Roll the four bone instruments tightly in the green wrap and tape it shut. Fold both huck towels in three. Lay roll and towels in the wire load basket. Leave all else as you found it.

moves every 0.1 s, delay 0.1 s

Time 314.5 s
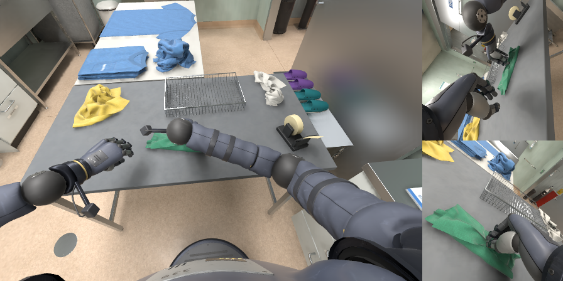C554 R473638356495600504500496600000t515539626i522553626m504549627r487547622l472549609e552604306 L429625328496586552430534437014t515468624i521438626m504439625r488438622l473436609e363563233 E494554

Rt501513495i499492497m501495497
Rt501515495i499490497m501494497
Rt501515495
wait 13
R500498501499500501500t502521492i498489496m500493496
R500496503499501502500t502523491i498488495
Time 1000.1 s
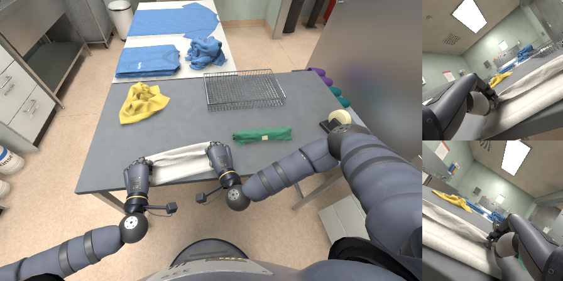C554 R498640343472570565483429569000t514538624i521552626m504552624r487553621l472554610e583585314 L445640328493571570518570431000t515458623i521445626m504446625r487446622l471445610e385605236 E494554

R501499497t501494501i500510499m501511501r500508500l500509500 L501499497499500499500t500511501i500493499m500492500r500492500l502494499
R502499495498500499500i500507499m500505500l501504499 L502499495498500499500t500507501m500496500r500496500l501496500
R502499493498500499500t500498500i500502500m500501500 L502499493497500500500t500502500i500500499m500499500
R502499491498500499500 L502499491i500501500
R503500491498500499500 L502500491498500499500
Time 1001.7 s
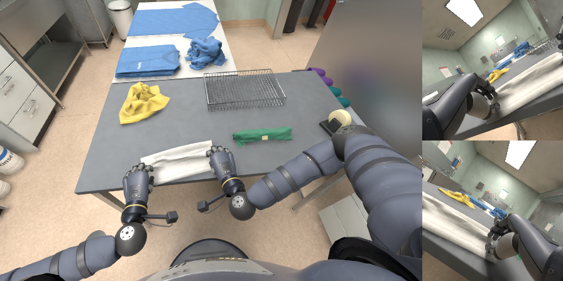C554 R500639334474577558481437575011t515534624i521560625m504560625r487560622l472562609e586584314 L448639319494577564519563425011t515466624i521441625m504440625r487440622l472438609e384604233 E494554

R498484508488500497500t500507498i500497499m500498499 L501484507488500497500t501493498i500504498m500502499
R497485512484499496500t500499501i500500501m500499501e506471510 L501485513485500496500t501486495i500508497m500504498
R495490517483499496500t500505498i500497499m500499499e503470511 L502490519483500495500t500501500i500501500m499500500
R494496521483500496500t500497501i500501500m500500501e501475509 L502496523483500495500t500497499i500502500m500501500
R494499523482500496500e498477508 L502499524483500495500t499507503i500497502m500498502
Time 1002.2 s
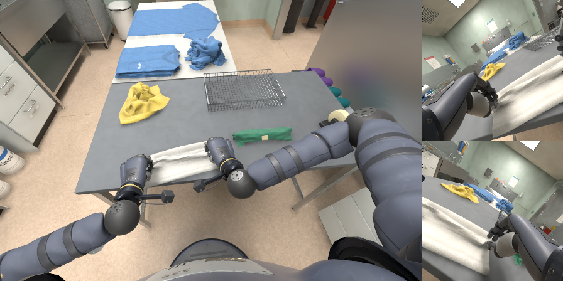C554 R498633340479591537477459588002t515540623i521556625m504557625r487558621l472560609e588571318 L448633325500591542523541412000t515459622i521445624m504443624r488442622l472440609e383602244 E494554

R494499523483500497500i500502501e496474509 L501499524483500495500t500500501i500499500m500499500
R494502520484500497500e494479508 L502502521484501495500t500506502i500497501m500499501
R495506517486500497500 L502506518487501496500t500503501
R497511511490500498500 L502512512490500497500
R499515506494500498500 L501515507494500498500
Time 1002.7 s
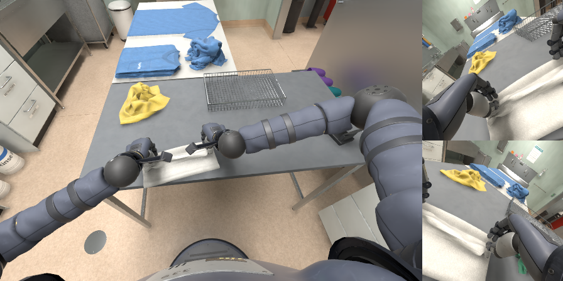C554 R495635350485598509475487596007t515536624i521558626m504558626r487558621l472560609e585562322 L449635336508598516525513404006t515464624i521443625m504442625r488442622l472440609e386602257 E494554

R500511503497500499500 L501510502497500499500
hold
L500500500
hold
L500501500
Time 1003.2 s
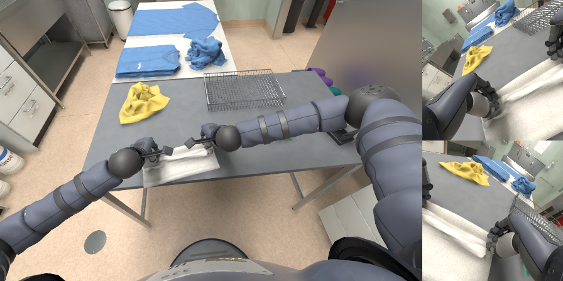C554 R495639351486599505475492596007t515536624i521558626m504558626r487558621l472560609e584563322 L450639337510599511525508404007t515464624i521443625m504442625r488442622l472440609e387603258 E494554

R500503499 L500503500
R500506499 L500506500
R500507500 L500507500
R500507500 L500507500
Le499499500
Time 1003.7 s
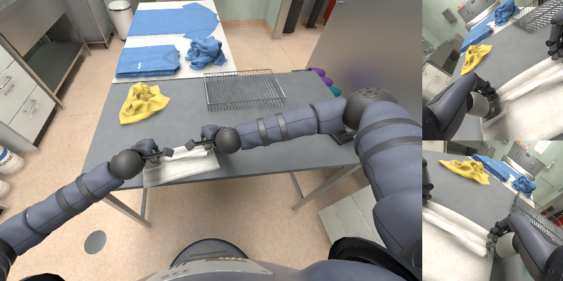C554 R495641350486599505475491596006t515536624i521558626m504558626r487558621l472560609e583565322 L450642337510599511525509404007t515464624i521443625m504442625r488442622l472440609e387603257 E494554

L500502500
R500500500
hold
hold
R500501500
R500502500501500499500 L500500499501499500500
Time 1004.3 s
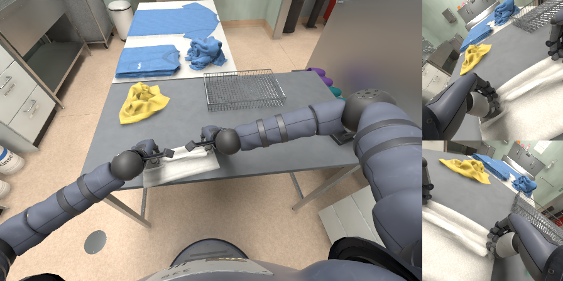C554 R495642350486599505475491596006t515536624i521558626m504558626r487558621l472560609e583566322 L450642337510599511525509404007t515464624i521443625m504442625r488442622l472440609e387603257 E494554

R500502500 L500501499
R500502500 L501502500500500500500
R500502500m500500499
R500502500 L500500500
hold
Rt500499500m500501500
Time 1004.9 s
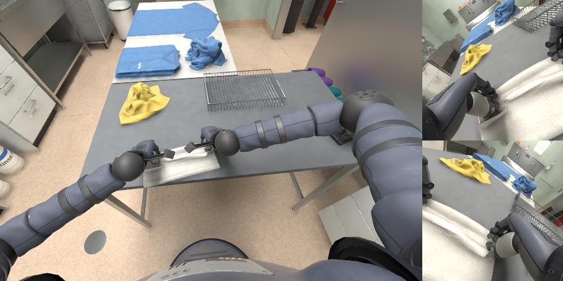C554 R495643351487599506475491596007t515536624i521558626m504558625r487558621l472560609e583566322 L450642337510599512525509404007t515464624i521443625m504442625r488442622l472440609e387603257 E494554

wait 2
Rt500489501i500508500m499510501r500509500l500508500 L500501500t500508500i500491500m500491500r500492500l500492500
R501501499499500501500t500478500i500517500m499521500r500513500l499515500 L500501499499500500500t500517500i500483500m500484499r500488500l500484500
R501501498t500467499i500519500m500529499r500518500l500520500 L501500498t500524500i500480500m500476499r500482500l500483501
R502502496499500500500t500468498i500518500m500526498 L501500497499500500500t500523499i500481500m500475498l501487500
Rt499475498i500516500m501509500r500511500l501508500 L501502497t500519499i500485500m501478498r500488500l500490499
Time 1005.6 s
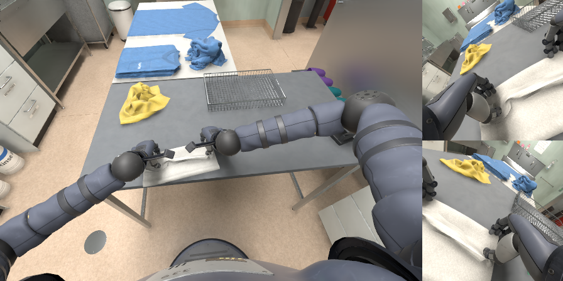C554 R495642350486599505475491596047t516515624i521574625m504582625r487574622l472577610e583566322 L450642336510599511525508404042t515481624i521426625m504424624r487427622l472423610e387603257 E494554

R501503497499500500500t499485498i500506500m500497501l501505500 L501502497t500513499i500490500r500493500l500494499
R501502496499500500500t498493499i500501500m500493502 L501501497i500493499m500503501
R501502496t499499500i500498500m500495501 L501501497499500500500t500494501i500504500m499504503r500501500l500501500
R501502497t499504500m500498500 L501502497t500477499i500514499m499507502
R501502497500500499500t499507501 L501501497t502465495i500520498m500507500
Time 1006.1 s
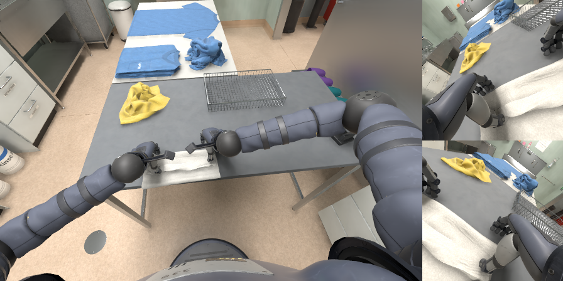C554 R495643348486599504475493596069t515499622i521582625m504582626r487582622l473585609e584566321 L450642334510599510526507404063t516492624i521416625m504412625r487419622l472417609e387604256 E494554

R501502497t499508501 L500501497500500500500t499500500i500499500m500505500r500498500l500498500
R501502497500500500500t499508500 L500501498t499500500i500503500m500504500r500504500l500504500
R501503498t499507500 L501501498t500494499i500507500m500507500r500509500l500509500
R501502498500500500500t499506500 L501501497499500500500t501487498
R502502498t499505500 L501501498t500494500i500505500m500503500
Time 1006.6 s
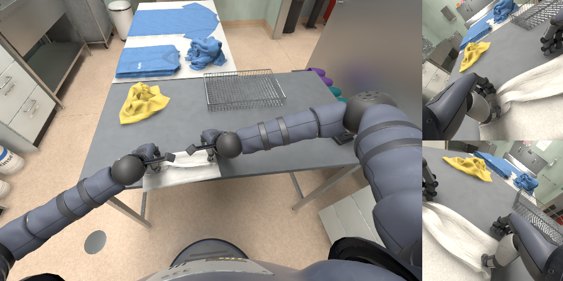C554 R496643347486599502475494597058t515509623i521582625m504582625r487582622l473585609e584567321 L451643333510599509526506404025t516468622i521433624m504423625r487427622l472425609e387604256 E494554

R501502498500500500500t499505500 L501501498i500502500m500502500r500505500l500505500
R501502497 L501501497t499504501m500502500r500505500l500505500
R502502497500500500500t499504501 L501500497t499504501l500505500
R502502498t499503501 L501501498499500500500r500503500
Lt500504501i500499501
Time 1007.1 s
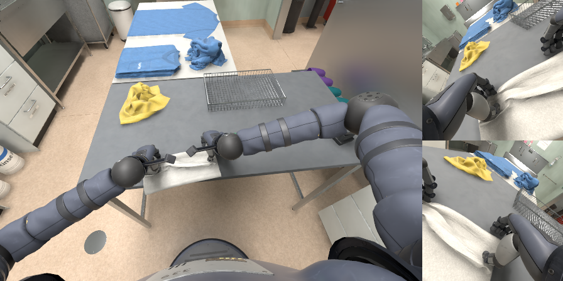C554 R496643345486599502475495597052t515515623i521582625m504582625r487582622l473585609e585567321 L451643331510599508526506404024t515469623i521435624m504425625r487433622l472431609e387604255 E494554

L500501500
Rt498499501 Lt500504501
Lr500501500l500501500
Rt498498501
R501503498
R501503495t498497500
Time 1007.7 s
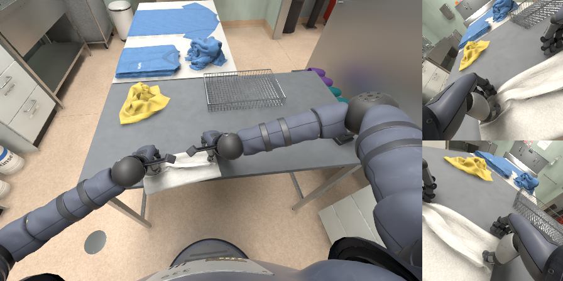C554 R496643345486599502475495597052t515515624i521582625m504582625r487582622l473585609e585567321 L451643331510599508526505403026t516471623i521434625m504425625r487434622l472432609e387604255 E494554

R502503492
R502503491t499495500
R502503491t499494500
R501503491t500494500
R501503491t500494500
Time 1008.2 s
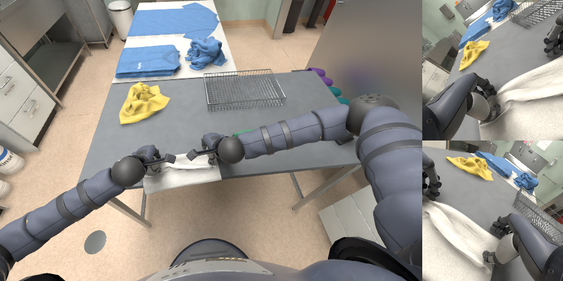C554 R497643341486599502475495597053t514514624i521582625m504582625r487582622l473585609e586568320 L451643331510599508526505403026t516471623i521434625m504425625r487434622l472432609e387604255 E494554

R502503491
R502503491t500495500
R501503491
R501503493
L500501500
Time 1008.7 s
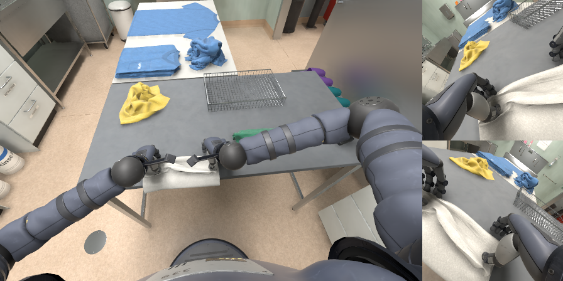C554 R497643337486599502475495597056t515511624i521582625m504582625r487582622l473585609e587569320 L451643331510599508526505403026t516471623i521434625m504425625r487434622l472432609e387604255 E494554

hold
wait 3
R500498499 L500496500501500500500
R500493498501500500500 L500491499
R500490499502500500500t500499500 L500488500502501500500t500502501
R501489499t500502500 L500488500502501500500t500506500i500493500m500501500r500492500l501492500
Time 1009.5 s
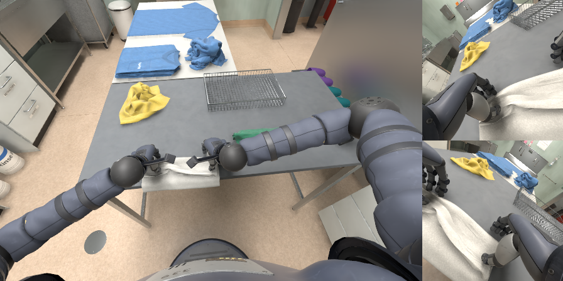C554 R497641336486599502475494597059t515509624i521582625m504582625r487582622l473585609e587568319 L451641331510599509525506403028t515473624i521434625m504425625r487434622l472432609e387603255 E494554

R500488499502500500500t500503500 L500488499502500500500t500514500i500485500m500493500r500486500l500485500
R500489500 L500489499t500514500i500486500r500488500l501487500
R500494500 L501493500501500500500i500491500r500490500l500492500
Lt500504500l500496500
hold
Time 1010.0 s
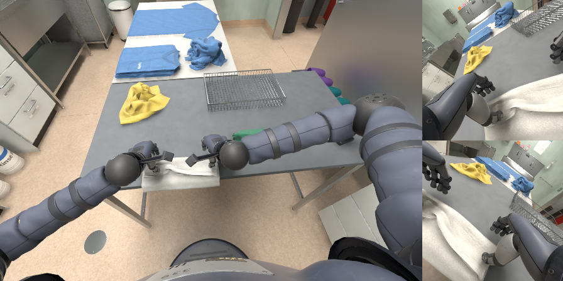C554 R498636336486599505475492596056t515511624i521582625m504582625r487582622l473585609e588567320 L451636331510599512525509404054t515488624i521419625m504419625r487420622l472417610e386603256 E494554

hold
hold
hold
R502497494505501501500t500509500i500492500m500492500r500495500l500493500e499501500 L499499493504501501500t500494500i500508500m500508500r500509500l500507500
R503495487509502502500t500504500i500498500m500499500l500494500 L499498486508502502500i500510500m500510500r500510500l500511500
R504496479513503502500t501515498i500492499m500496499r500494500l500494500 L499497478512504503500t500494500i500505500m500504500r500505499
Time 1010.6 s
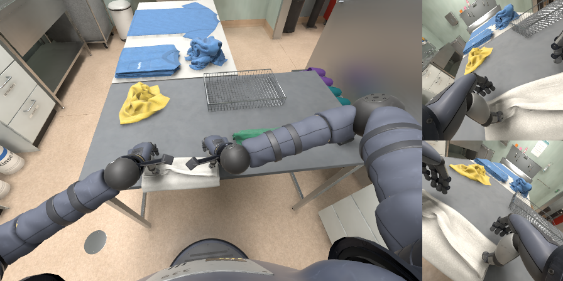C554 R498635333485598511476485596046t515516624i521577625m504578625r487578622l473579610e588568319 L451635328509598517523514404045t515484624i521425626m504425625r487424622l472422610e385602252 E494554

R505497474515503502500t500504500i500495500m500495500r500495500l500497500 L499497474515505504500t500496500i500504500m500504500r500504499l500503500
R505497473517503503500t500503500m500495500r500495500l500497500e490525495 L500497473517505504500t500496500l500501500
R505498474517504503500t500500501i500497500m500496500l500497500 L500498473517505503500t500496500r500502500
R504500474517504503500t500506500i500497500m500499500l500497500e488533489 L499500474516505503500t500498500i500502500m500500501e489489470
R504503475517503503500t501518496i500491498m500496499e491538483 L499502475516504503500t500491499i500505499m500502500e492489473
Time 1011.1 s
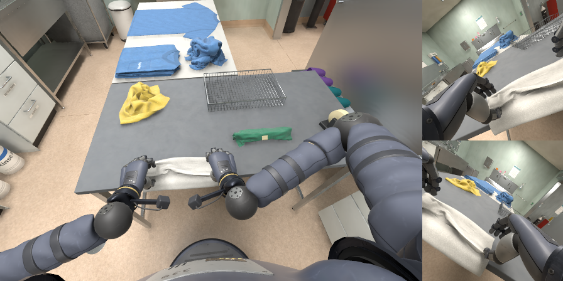C554 R501633321482589541484456588034t515523624i521571625m504573625r487572622l473575610e583582316 L451634315505589544513543411035t515479624i521429626m504428625r487428621l472426610e379598235 E494554

R504507477517501503500t500503499i500498500m500499500e496537480 L500505477517504503500t500498500i500502500m500501500
R504510479517499503500t500494501i500502501m500499501e498534478 L500509479518504502500t500501500i500499500
R504512480517499503500i500505501m500500501e500531477 L499512480518504502500m500499500
R503513481517499503500e500529476 L499513481517503501500t500502500i500498500
R502513483516498503500e501525476 L500512483516503501500
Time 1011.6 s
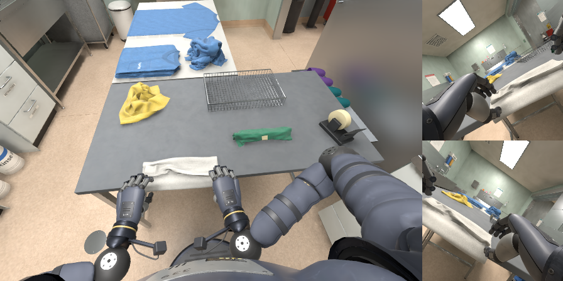C554 R503638310477571567487430570033t515523624i521571625m504571626r487572622l473574610e582600304 L450638304506571570505570429034t515478624i521429625m504429625r487428621l472426610e378596223 E494554

R502511485514498503500e503521477 L500510485514503501500
R502508489511499502500e503516481 L500508489511502501500
R501506492507500502500e502511487 L500506492508502501500
R501504496504500501500e501506493 L500503496505501500500
hold
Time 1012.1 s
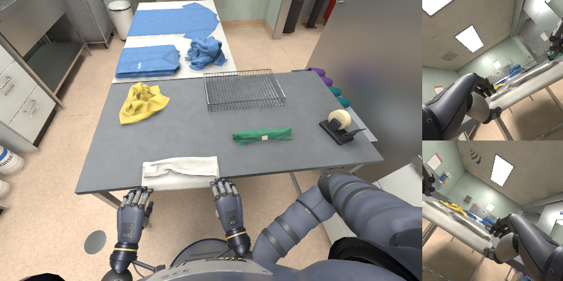C554 R503641305474557578489418556034t515522625i521571625m504571626r487572622l473574610e582608295 L450641299508557582502582443034t515478624i521429625m504429625r487428621l472426610e380598220 E494554

R500500500
L500500500
Rt500496500i500504500m500504500r500503500l500504500 Lt500505500i500495500m500495500r500496500l500495500
R500502501t500492500i500508500m500508500r500508500l500508500 L499502501t500508500i500492500m500492500r500492500l500492500
R499504503500499500500e505502495 L499505503
R499507504501499500500e506503492 L498507504501501500500
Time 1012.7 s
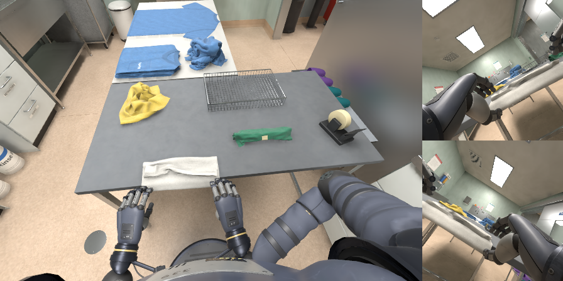C554 R503642305473557578489418556044t515517625i521577625m504577626r487577622l473579610e583608295 L450642299508557582502582443045t515483624i521423625m504423625r487423621l472420610e380598220 E494554

R500509505502500500500e504504492 L497509504502501500500
R500510505502500501500e503504493 L496510505503500501500
R500510505502500501500e503504493 L496509505
R499508506e503504493 L497507506502500500500
R499506507501500500500e503503494 L498506507
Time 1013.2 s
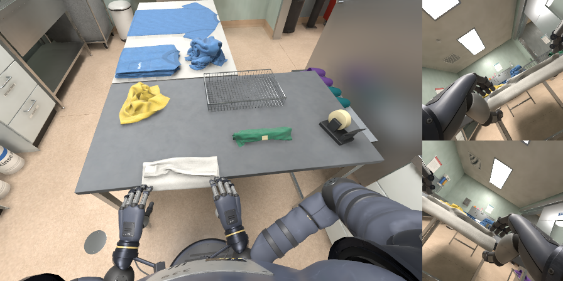C554 R503647309473554580489416553050t515515625i521579625m504579626r487580622l473581610e585611290 L448647302508553584501584446050t515485624i521421625m504421625r487420621l472418610e382600222 E494554

R499504509501500500500e503501496 L498504509
R499502510e504500497 L498502510
R499501511e505500497 L499501511
R499500511e504499498 L499501511
R499500511 L499501510
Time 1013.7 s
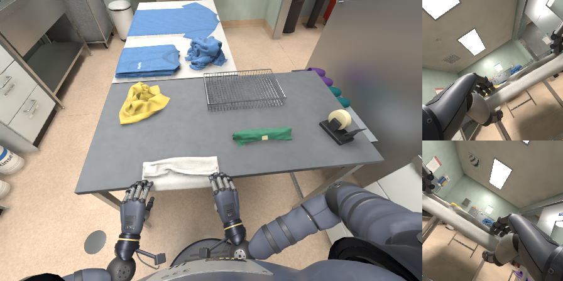C554 R502648314473553580489415552050t515515625i521579625m504579626r487580622l473581610e587611289 L448648307508553584501585447050t515485624i521421625m504421625r487420621l472418610e382601224 E494554

R499500510 L499500510
R499499509 L499499510
R499498508 L499498508
R499495505 L500495505
R500492502 L500491503
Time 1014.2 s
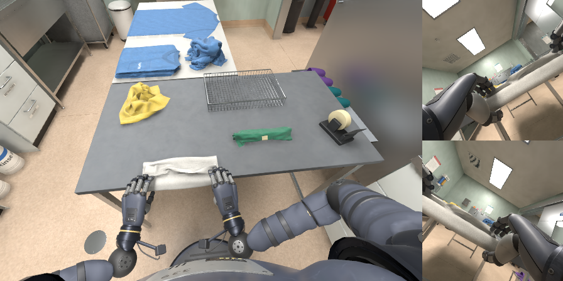C554 R502647319473553580489415552050t515515625i521579625m504579626r487580622l473581610e587610290 L447648312508553584501584447050t515485624i521421625m504421625r487420621l472418610e382602226 E494554

R500490501 L500489501
R500489500 L500489500
R500489500 L500490499
R500490500 L500491499
R500493500 L500493500
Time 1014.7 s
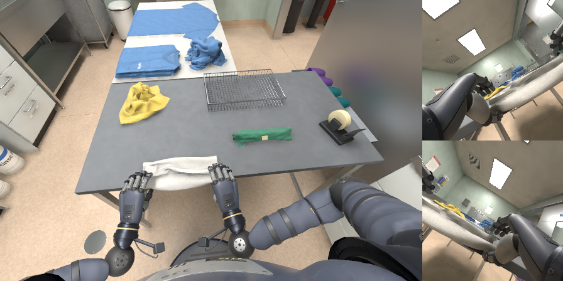C554 R502642319473553580489416552050t515515625i521579625m504579626r487580622l473581610e589608291 L447642312508553584501585447050t515486624i521421625m504421625r487420621l472418610e380600226 E494554

R500495500 L500495500
hold
hold
L500500500
R500500499
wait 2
R500501499t500507500i500495500m500494500r500495500l500497500 L500500499501499500500t500494500i500505500m500505500r500505500l501503500
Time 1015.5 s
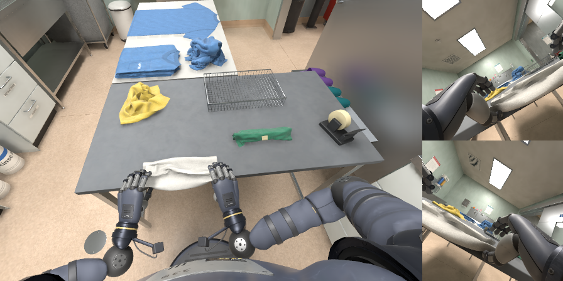C554 R502641319473553580489415552050t515515625i521579625m504579626r487580622l473581610e589608291 L447641312508553584501585447050t515486624i521421625m504421625r487420621l472418610e380599226 E494554

R501502499 L500501499
R501502499501500500500i500495500m500494500r500495500l500497500 L500502498i500505500m500505500r500505500l500503500
R501502499t500505500i500495500m500494500r500495500l500497500 L500502498t500496500i500505500m500505500r500505500l500503500
R500502498t500504500i500495500m500494500r500495500l500497500 L500502498t500497500i500505500m500505500r500505500
R500502498t500504500i500495500m500494500r500495500l500497500e498500502 L500502499t500497500i500505500m500505500r500505500l500503500
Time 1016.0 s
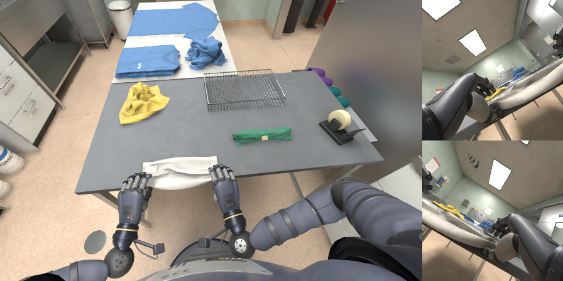C554 R502642318473552581489415552033t515523625i521571625m504570626r487572622l473577610e589609290 L447642312508552585501585447035t515479624i521429625m504429625r487428621l472423610e381600225 E494554

R500502499t500504500i500495500m500494500r500495500l500496500 L500502499t500497500i500505500m500505500r500505500l500503500
R500502499t500505500i500495500m500494500r500495500 L500502499t500497500i500505500m500505500r500505500l500503500
R501502498t500505500i500495500m500494500r500495500l500496500 L500502498t500497500i500505500m500505500r500505500l500504500
R501502498t500505500i500495500m500494500r500495500l500496500 L501502498t500496500i500505500m500505500r500505500l500504500
R501502499t500505500i500495500m500494500r500495500l500496500 L501502498i500505500m500505500r500505500l500504500
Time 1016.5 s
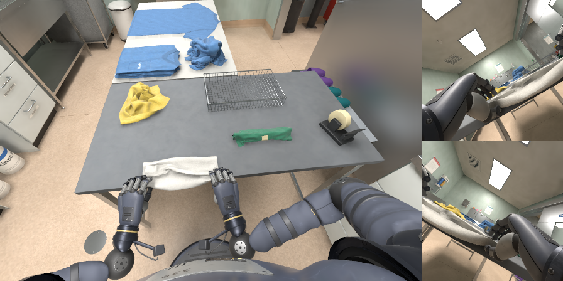C554 R502643317473552581489415552018t516529625i521564625m504561626r487564622l472571610e589609290 L447643311508552585501585447023t515474624i521436625m504436625r487436621l472428610e381600225 E494554

R500502499t499505500i500495500m500494500r500495500l500495500 L500502499t500496500i500505500m500505500r500505500l500505500
R500502498t499505500i500495500m500494500r500495500l500495500 L500502499t499496500i500505500m500505500r500505500l500505500
R500502498t500505500i500495500m500494500r500495500l500494500 L500502498t499496500i500506500m500505500r500505500l500506500
R501502499t500506500i500495500m500494500r500495500l500494500 L500502498t500496500i500506500m500505500r500505500l500506500
R501502499t500506500i500494500m500493499r500495500l500494500 L500502499t500496500i500506500m500505500r500505500l500506500
